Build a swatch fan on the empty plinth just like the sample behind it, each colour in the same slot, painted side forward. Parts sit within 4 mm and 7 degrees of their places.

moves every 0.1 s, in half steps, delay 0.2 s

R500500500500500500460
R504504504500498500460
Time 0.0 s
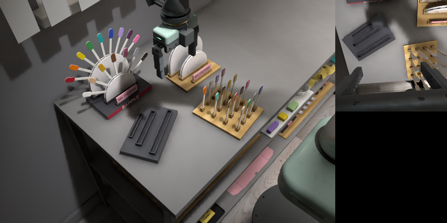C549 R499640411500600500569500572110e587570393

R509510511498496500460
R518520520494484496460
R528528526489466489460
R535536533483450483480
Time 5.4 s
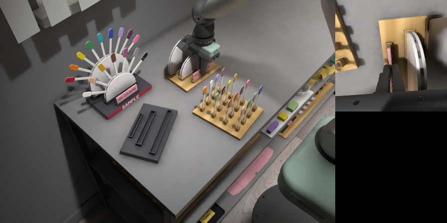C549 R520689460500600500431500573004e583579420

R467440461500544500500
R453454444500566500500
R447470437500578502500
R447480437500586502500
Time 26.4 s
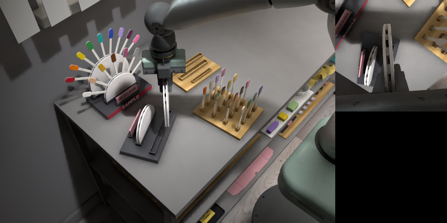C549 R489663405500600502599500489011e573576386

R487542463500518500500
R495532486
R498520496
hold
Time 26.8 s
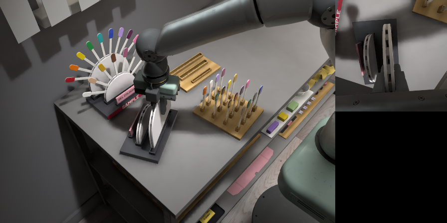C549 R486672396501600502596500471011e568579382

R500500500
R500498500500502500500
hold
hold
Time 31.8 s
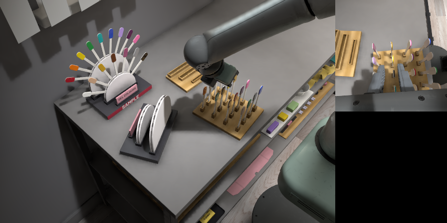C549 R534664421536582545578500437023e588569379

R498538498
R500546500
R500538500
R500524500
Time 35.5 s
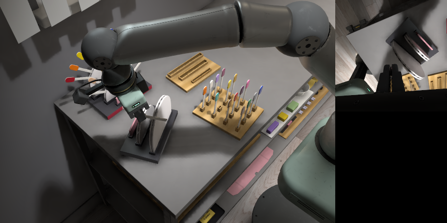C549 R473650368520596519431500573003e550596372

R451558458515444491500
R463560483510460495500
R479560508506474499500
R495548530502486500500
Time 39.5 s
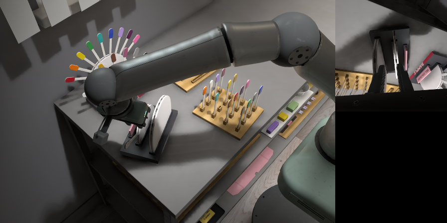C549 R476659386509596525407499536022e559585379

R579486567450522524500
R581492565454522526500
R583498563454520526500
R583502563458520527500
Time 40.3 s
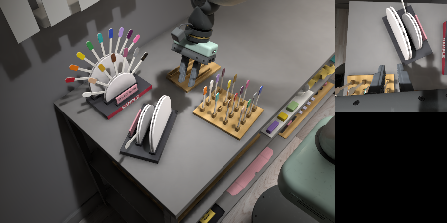C549 R510657414473590467421499561022e600566397

R549528538
R528528520
R511524509
R502514502
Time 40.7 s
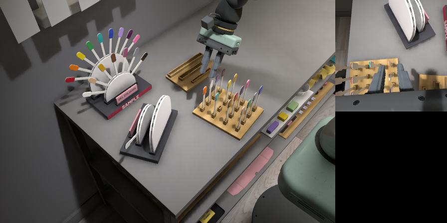C549 R522662424470588463422500563022e602566399

hold
hold
hold
R500510500
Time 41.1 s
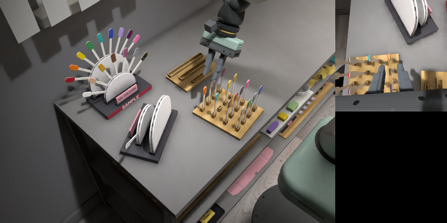C549 R523664425471588463422500562022e602566399

R500524500
R500540500500502500500
R500546500e477508508
R500540500
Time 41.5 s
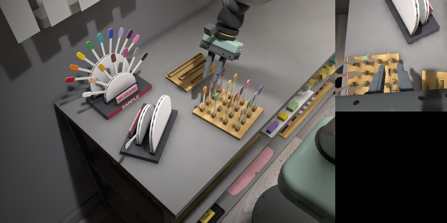C549 R523671425471588463422500563022e600567401

R500524500
R502512502
R500504500500500500478
hold
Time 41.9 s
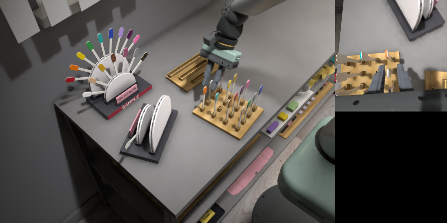C549 R523675425471588464422500563022e596568402

hold
hold
R500498500
R500488500
R500476500
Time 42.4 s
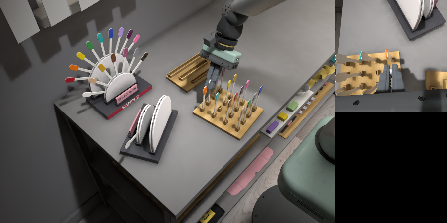C549 R523675425471588463422500563003e596568402

R498460502504506498500
R494450505506518497500
R483454515509542489500
R472466522514562481500
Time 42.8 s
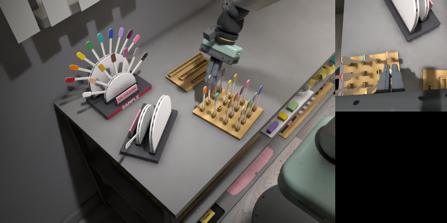C549 R522667425470590468427500568003e601566398

R468482523514572475500
R468494523512578473500
R468504525508578473500
R470506522505578470500
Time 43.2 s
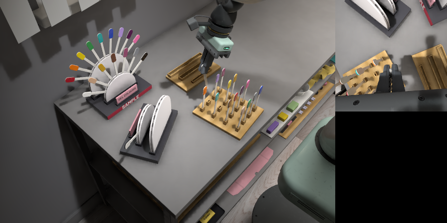C549 R515663431478597494477501597003e601566395

R472508520499580470500
R473508516494580471500
R473508514490578473500
R471508512486578473500
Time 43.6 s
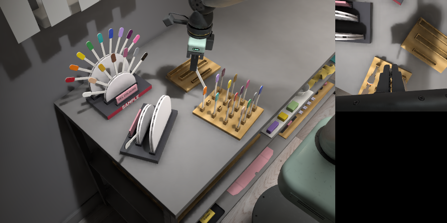C549 R509664435499600499536501593003e586570397

R469508511482580474500e422544518
R467506509480578478500
R465506505475578484500
R465506507473578488500
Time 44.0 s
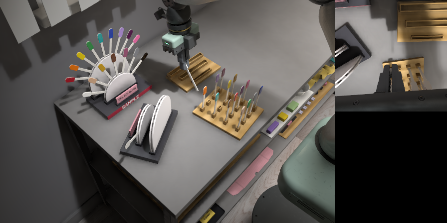C549 R502665437512598482582500557003e569580401

R461504507473578492500
R457506504472578496500
R454510500472574500500
R450514496474566502500
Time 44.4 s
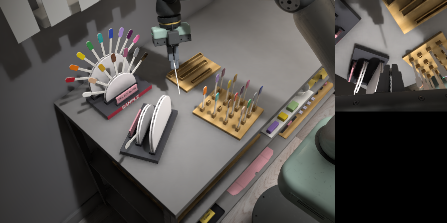C549 R494667438502592460600501508003e562587409

R457520484482546502500
R472522474490526503500
R484516475
R491508485
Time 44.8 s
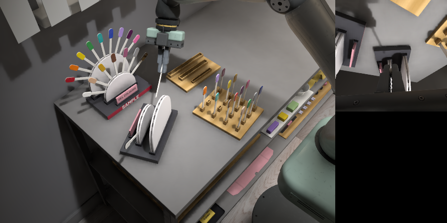C549 R485671434484585449596501471003e561589411

R497504494500500500500
hold
hold
hold
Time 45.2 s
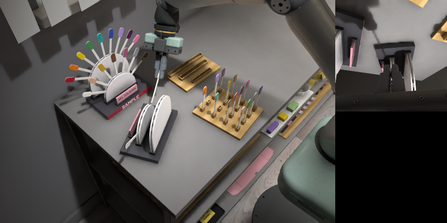C549 R484672433484585449596501471003e560589411

R500500498
R500504498
R498506496
R499506492
R499506490
R497504490
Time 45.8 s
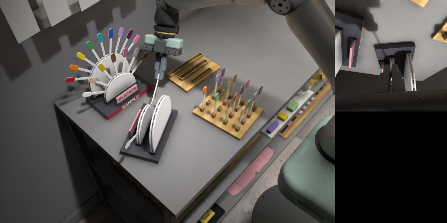C549 R484673432484585449596501471003e560589410

R497506492
R497506492
R497506492
R497506490
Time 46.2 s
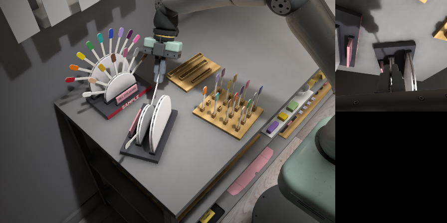C549 R483674430484585449596501471003e560589409

R499506490
R499504492
R499502494
R498502496500500500519
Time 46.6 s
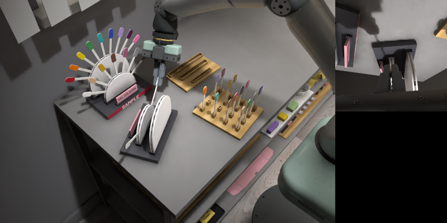C549 R483675428484585449596501471003e560589409

hold
hold
hold
hold
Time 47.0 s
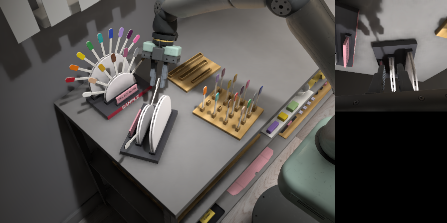C549 R483675427484585449596501471022e560589408

hold
R501488506
R503472510502498500500
R506448502504486498500
R507432487508470499500
R512432471514450499500
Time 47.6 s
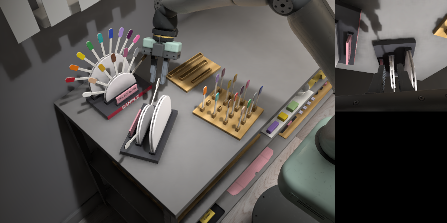C549 R484667428488586450597501478022e561588408

R521442460518432500500
R538458459520420502500e507484460
R555472465522416504500
R567484469521416508500
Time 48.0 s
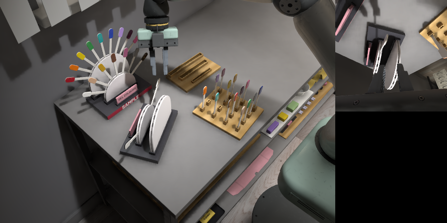C549 R490656420510592463595502531022e562585402

R570490474519414512500
R570494476517414513500
R568498478515416515500
R566500477512416519500
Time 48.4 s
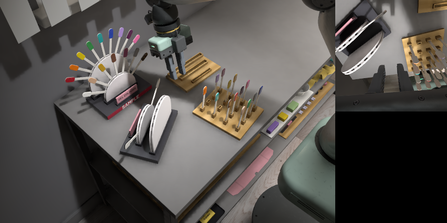C549 R505654414517598486557501582022e575575394

R566500475508414521500
R566500475504414522500
R564502475500414522500
R564506473496416522500
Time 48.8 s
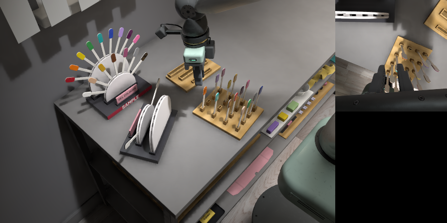C549 R520654409505600499495501600022e597566389

R565508471494416522500
R569512470490418519500
R571518468489426515500
R563530471491446511500
